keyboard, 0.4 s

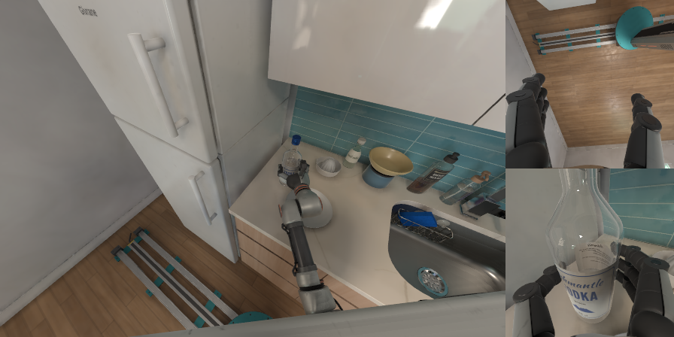R 172 563 545, -9 17 98, 100 0 10, 73, tips 0 -47 145, 23 43 147, 0 44 146, -23 43 147. L -534 269 41, 0 100 0, 71 0 -70, 126, tips 0 76 145, 23 -74 147, 0 -74 147, -23 -74 147. Base. Camera 675, 0 73 69, 100 0 0

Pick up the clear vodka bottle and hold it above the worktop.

R> d1 r31 s2 x15
